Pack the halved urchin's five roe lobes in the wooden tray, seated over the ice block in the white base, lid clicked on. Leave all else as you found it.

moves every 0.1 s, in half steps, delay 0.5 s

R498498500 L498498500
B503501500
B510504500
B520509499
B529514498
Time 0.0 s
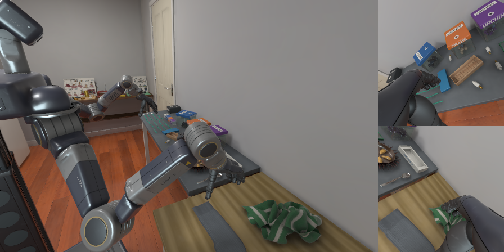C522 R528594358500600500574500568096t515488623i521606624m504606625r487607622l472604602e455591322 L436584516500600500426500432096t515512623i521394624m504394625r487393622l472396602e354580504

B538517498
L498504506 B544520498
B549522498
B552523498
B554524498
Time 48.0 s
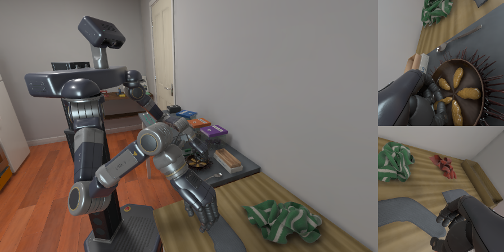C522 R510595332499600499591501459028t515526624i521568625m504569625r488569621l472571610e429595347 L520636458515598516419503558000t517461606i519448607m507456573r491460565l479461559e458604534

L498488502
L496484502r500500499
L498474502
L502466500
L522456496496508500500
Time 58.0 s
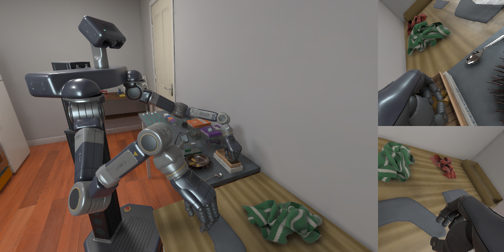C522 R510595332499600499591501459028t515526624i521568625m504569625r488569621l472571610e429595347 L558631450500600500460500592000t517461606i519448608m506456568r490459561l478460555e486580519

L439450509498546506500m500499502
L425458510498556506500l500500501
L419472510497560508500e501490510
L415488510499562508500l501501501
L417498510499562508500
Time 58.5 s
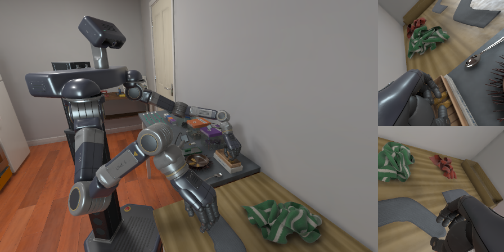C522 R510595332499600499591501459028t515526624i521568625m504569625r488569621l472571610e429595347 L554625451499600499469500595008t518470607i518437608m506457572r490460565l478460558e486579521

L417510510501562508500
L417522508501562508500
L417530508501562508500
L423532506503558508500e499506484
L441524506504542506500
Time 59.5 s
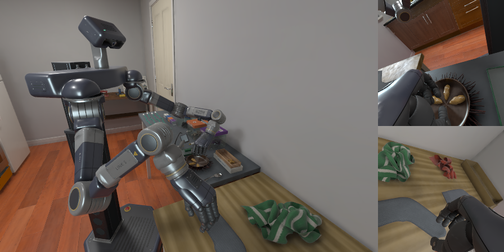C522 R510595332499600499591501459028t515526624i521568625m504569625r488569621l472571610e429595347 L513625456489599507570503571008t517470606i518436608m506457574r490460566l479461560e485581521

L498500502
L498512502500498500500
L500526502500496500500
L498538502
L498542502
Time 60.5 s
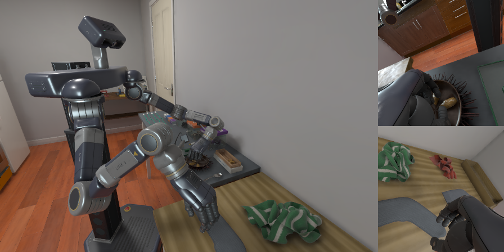C522 R510595332499600499591501459028t515526624i521568625m504569625r488569621l472571610e429595347 L511634456488599508573503568008t517470606i518436608m506457574r490460566l479461560e484584519

hold
hold
Lt500497501i500504500
Lt500496501i500505500
hold
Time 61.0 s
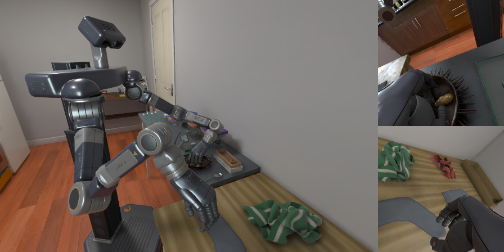C522 R510595332499600499591501459028t515526624i521568625m504569625r488569621l472571610e429595347 L511637456489599508573503568008t517469606i518436608m506457574r490460566l479461560e483585519

Lt500498501i501505500
Li501505500
Lt500498500i501505500
Lt500498500i500505500
Lt500497501i500505500
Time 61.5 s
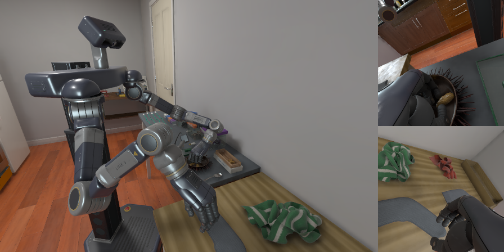C522 R510595332499600499591501459028t515526624i521568625m504569625r488569621l472571610e429595347 L511637456489599508573503568002t517466606i518440608m506457574r490460566l479461560e483585519

Li500505499
Lt500497500i501505499
L498504502t500496500
Lt500500499i500501499
Lt500498499i500503498m500500499r500500498l500500498
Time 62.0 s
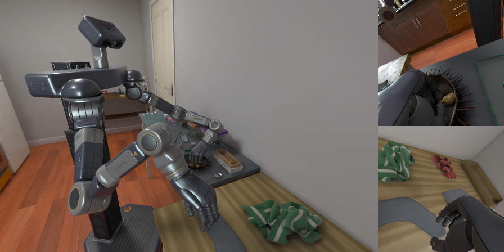C522 R510595332499600499591501459028t515526624i521568625m504569625r488569621l472571610e429595347 L511637456489599508573503568000t518464606i519447608m506457574r490460566l479461560e483585519

Lm500500497r500500497
Ll500500497
Lm500500497r500500497
Lm500500497l500499498
Lr499499498
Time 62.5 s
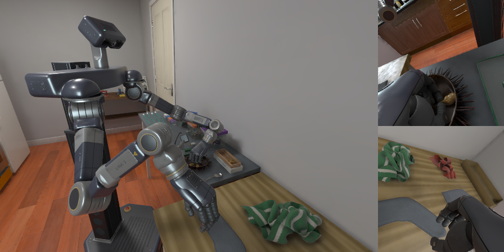C522 R510595332499600499591501459028t515526624i521568625m504569625r488569621l472571610e429595347 L511637456489599508573503568000t517463606i519449607m506457574r490460566l479461559e483585519

hold
Ll500500499
L498498502
L498494502
L498488502
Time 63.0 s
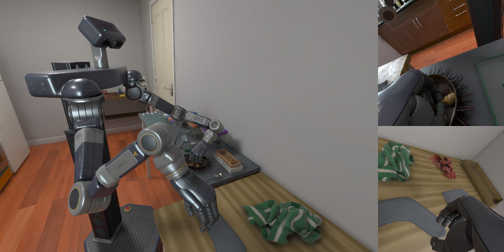C522 R510595332499600499591501459028t515526624i521568625m504569625r488569621l472571610e429595347 L511637456489599508573503568000t517462605i519450607m507456569r490460561l479460556e483585519

L500482502
L504474502498496498500e508486507
L512466501498490498500
L536458503498472498500
L560450502496454496500
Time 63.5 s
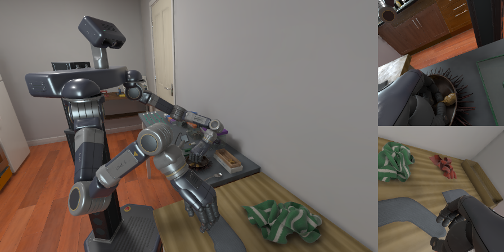C522 R510595332499600499591501459028t515526624i521568625m504569625r488569621l472571610e429595347 L511636456488599509573503568000t517463606i519450607m507456569r490459561l478460555e483585519

L574452504496446494500
L578462504498442494500
L578474502498442494500e505482510
L580486502499442492500
L580498502501440492500
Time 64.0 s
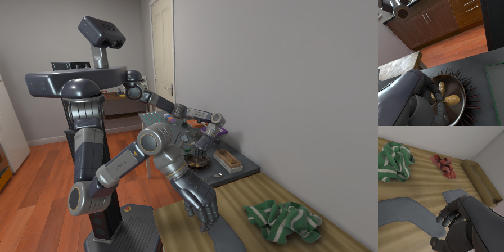C522 R510595332499600499591501459028t515526624i521568625m504569625r488569621l472571610e429595347 L519626456489599504557502582000t517463606i519450607m507456569r490459561l478460555e485581522

L578510502501440492500
L574518502501444492500
L568524501503448492500
L552530500502460494500
L532536500502474496500e503502488
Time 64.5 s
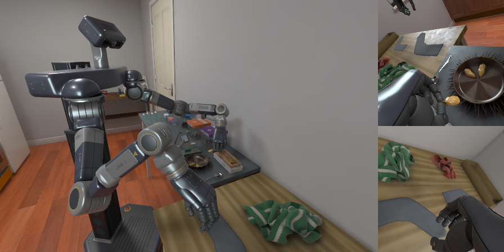C522 R510595332499600499591501459028t515526624i521568625m504569625r488569621l472571610e429595347 L542620455494600499504501600000t517463606i519450607m507456569r490459561l478460555e486577524

L514534501502486496500
L502524500
L498514500
hold
hold
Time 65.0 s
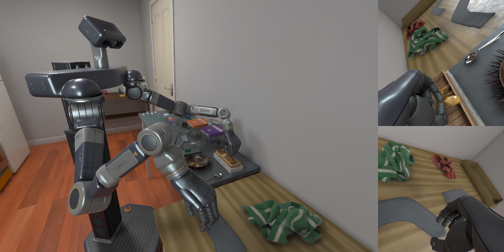C522 R510595332499600499591501459028t515526624i521568625m504569625r488569621l472571610e429595347 L559627455499600499463500593000t517463606i519450607m507456569r490459561l478460555e486578521

hold
hold
hold
L496498502
hold
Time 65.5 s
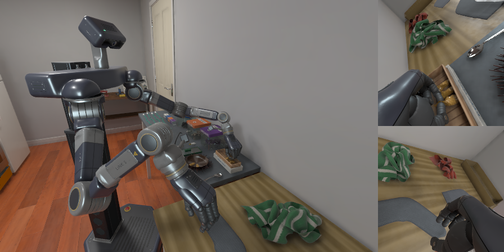C522 R510595332499600499591501459028t515526624i521568625m504569625r488569621l472571610e429595347 L560631455500600500461500592000t517463606i519450607m507456569r490459561l478460555e486579520

hold
hold
Li500501499l501500500
L496494500t500502500i499495500m500500502r500500502l501500502
L494482500t500506501i498489500m500501504l500500502
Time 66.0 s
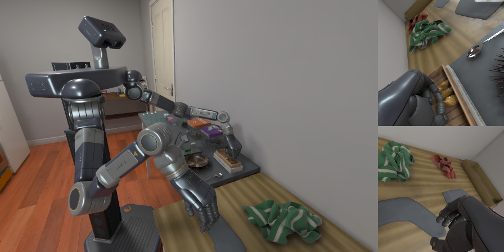C522 R510595332499600499591501459028t515526624i521568625m504569625r488569621l472571610e429595347 L560631455501600500461500592000t517463606i519450607m507456569r490459561l478460555e486579521

L486468501498498502500t500507500i498488500r500500502
L454458497498498504500m500500502r500500502l500500502
L420458492496496506500m500499502r500500502
L402472491496496506500r500500502e466524552
L395488488495496508500l500500501e463528545
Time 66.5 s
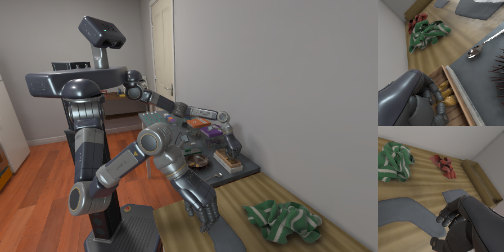C522 R510595332499600499591501459028t515526624i521568625m504569625r488569621l472571610e429595347 L559629455500600500461500592000t517465606i519445607m507457571r490459562l479460556e486579521

L393500486493496510500r500501501e457536535
L393510486493496510500r500501501e452542528
L395518486495496508500l501501501e450544522
L403522489495496508500e451542516
L426518492496496506500
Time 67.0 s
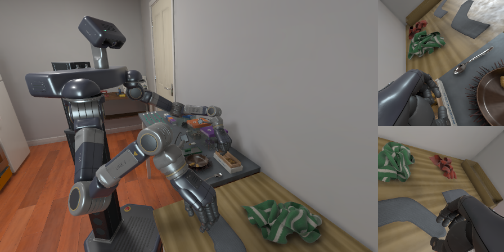C522 R510595332499600499591501459028t515526624i521568625m504569625r488569621l472571610e429595347 L538621453496600496457501590008t517470606i518436607m507456574r490459565l478460558e478584533

L454512495498498504500
L478506498
L492502499
hold
hold
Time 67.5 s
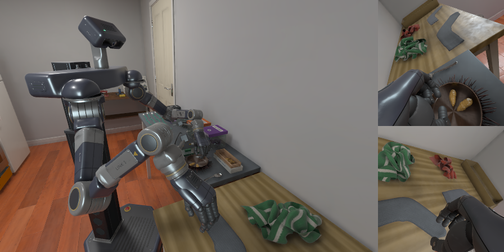C522 R510595332499600499591501459028t515526624i521568625m504569625r488569621l472571610e429595347 L512625449490599491453503588008t517470606i518436607m507456574r490460566l479461560e465596540

hold
hold
L500498504
hold
L500500502
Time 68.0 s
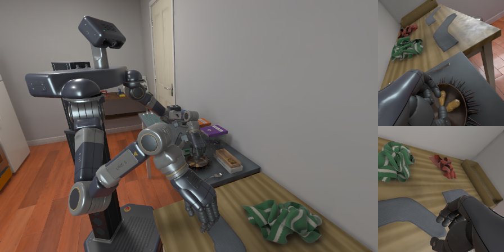C522 R510595332499600499591501459028t515526624i521568625m504569625r488569621l472571610e429595347 L509626448489599491453503588008t517470606i518436607m507456574r490460566l479461560e463597540

hold
hold
hold
L496512498500494500500
L494528496500490500500
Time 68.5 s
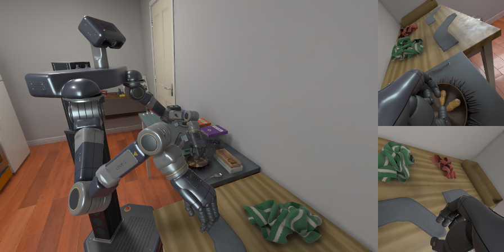C522 R510595332499600499591501459028t515526624i521568625m504569625r488569621l472571610e429595347 L509626449489599491453503588008t517470606i518436607m507456574r490460566l479461560e463597540

L492538495500490500500
L494542498
L496534500
L500520502500498498500
hold
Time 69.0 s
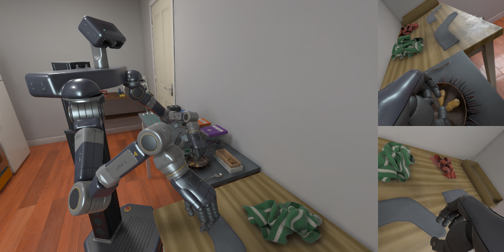C522 R510595332499600499591501459028t515526624i521568625m504569625r488569621l472571610e429595347 L509630448489599491450503586008t517470606i518436607m507456574r490460566l479461560e461599539

L498502502
hold
Lt500501501
Lt500497501i500504500
L498502502t500496501
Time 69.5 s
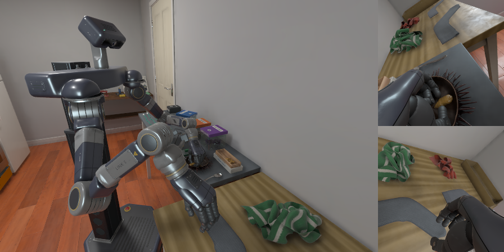C522 R510595332499600499591501459028t515526624i521568625m504569625r488569621l472571610e429595347 L509637448490599490447503585008t517469605i518436607m507456574r490460566l479461560e458602538

Li500505500
Li501505500
Lt500498501i501505500
Li501505500
Lt500498501i500505500
